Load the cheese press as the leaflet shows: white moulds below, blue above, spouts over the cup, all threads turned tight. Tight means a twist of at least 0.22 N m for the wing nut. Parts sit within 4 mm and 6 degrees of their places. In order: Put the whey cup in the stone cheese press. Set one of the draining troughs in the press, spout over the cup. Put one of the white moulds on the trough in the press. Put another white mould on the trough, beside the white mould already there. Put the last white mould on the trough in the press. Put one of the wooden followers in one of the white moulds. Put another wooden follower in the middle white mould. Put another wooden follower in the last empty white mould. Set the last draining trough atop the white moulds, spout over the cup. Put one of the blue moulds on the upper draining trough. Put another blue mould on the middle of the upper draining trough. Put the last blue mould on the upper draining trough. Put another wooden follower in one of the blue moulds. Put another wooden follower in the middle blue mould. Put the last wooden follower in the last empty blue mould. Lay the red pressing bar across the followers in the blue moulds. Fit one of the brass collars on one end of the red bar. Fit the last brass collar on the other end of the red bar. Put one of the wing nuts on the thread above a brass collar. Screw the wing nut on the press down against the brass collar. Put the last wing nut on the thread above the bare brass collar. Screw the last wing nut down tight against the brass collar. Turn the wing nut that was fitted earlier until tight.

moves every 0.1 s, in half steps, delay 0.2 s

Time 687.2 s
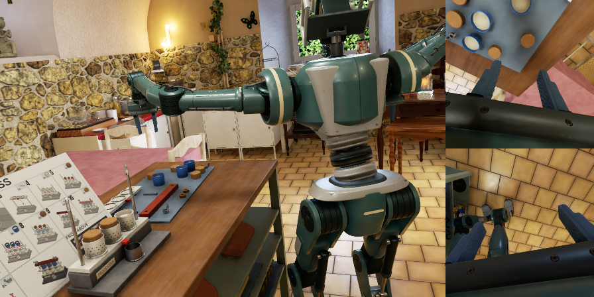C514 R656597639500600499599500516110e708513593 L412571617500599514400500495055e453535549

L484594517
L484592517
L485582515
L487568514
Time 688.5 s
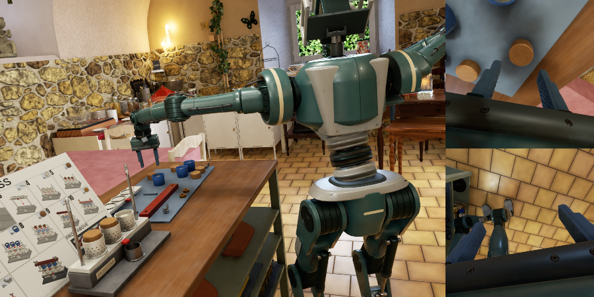C514 R655597639500600499599500516110e708513593 L405608624499599514400500496055e454543560

L501536494
L500530496
L501524498
L500516500
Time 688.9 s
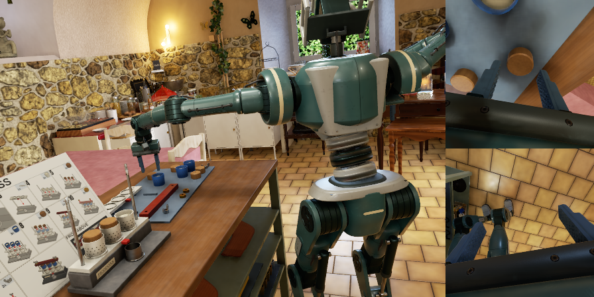C514 R655597639500600499599500516110e708513593 L405614622500599514400500497055e454544559

L500510500
hold
hold
hold
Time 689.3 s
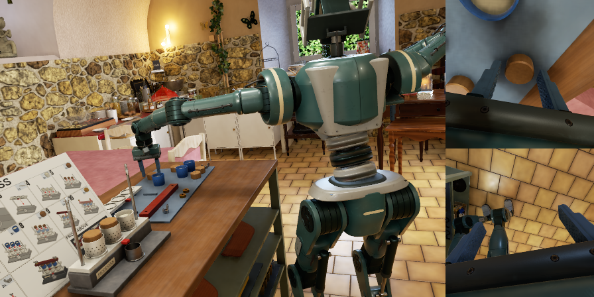C514 R655597639500600499599500516110e708513593 L405618622500599514400500497055e454546560

L502500501502500501479
hold
L500500500
hold
hold
